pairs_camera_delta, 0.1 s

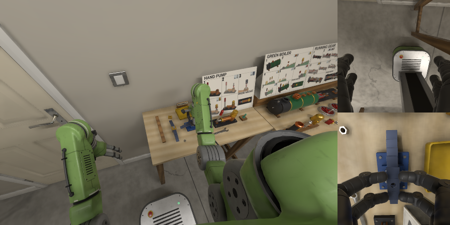R 158 56 796, 0 64 77, -29 -74 61, 15, tips 18 -16 130, 18 15 130, -18 15 130, -18 -16 130. L -321 230 607, 0 64 77, 95 -23 19, 126, tips 18 74 147, 18 -74 147, -18 -74 147, -18 74 147. Base. Camera 708, 0 -64 -77

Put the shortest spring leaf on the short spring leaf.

R: position x=+1 y=+2 z=+1 rotation rx=-0.1 ry=+0.3 rz=+0.4 grip=-15 thumb thumb_x=+0 thumb_y=+2 thumb_z=-1 index index_x=+0 index_y=-3 index_z=-1 middle middle_x=+0 middle_y=-4 middle_z=-2 ring ring_x=+0 ring_y=+6 ring_z=-3 | L: position x=+0 y=+0 z=+0 rotation rx=+0.1 ry=+0.0 rz=+0.0 | base forward=+0 left=+0 turn_left=+0.0
